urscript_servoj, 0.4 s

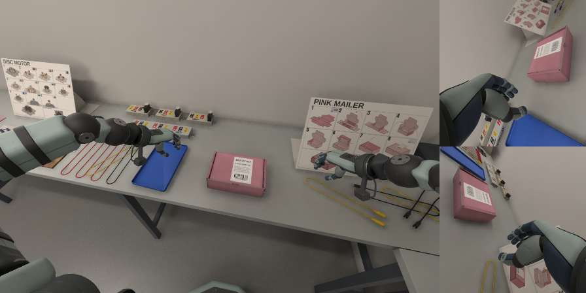R joints 151 47 6 115 0 -8 -68, 510 -250 973, 14 10 -99, 78 60 17, 30, tips 12 18 105, 18 61 105, 3 61 105, -11 61 102. L joints 127 69 53 113 36 -5 -81, 511 249 976, 14 -10 -98, -77 61 -17, 30, tips 12 -18 104, 17 -61 105, 4 -60 105, -10 -61 102. Torso joints 711. Base. Head 10 47. Camera 132 14 1444, 67 12 -73, 17 -98 0
servoj([2.6294, 0.8129, 0.1003, 2.0017, 0.0045, -0.1330, -1.1889]) # right
rq_move(160) # right
set_thumb([0.012, 0.018, 0.105]) # right
set_index([0.018, 0.061, 0.105]) # right
set_middle([0.003, 0.061, 0.105]) # right
set_ring([-0.011, 0.061, 0.102]) # right
servoj([2.2087, 1.2122, 0.9235, 1.9759, 0.6252, -0.0891, -1.4200]) # left
rq_move(160) # left
set_thumb([0.012, -0.018, 0.104]) # left
set_index([0.017, -0.061, 0.105]) # left
set_middle([0.004, -0.060, 0.105]) # left
set_ring([-0.010, -0.061, 0.102]) # left
set_torso([0.711])
set_base([0.000, 0.000, 0.0000])
set_head([0.1742, 0.8214])

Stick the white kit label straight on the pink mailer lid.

halt
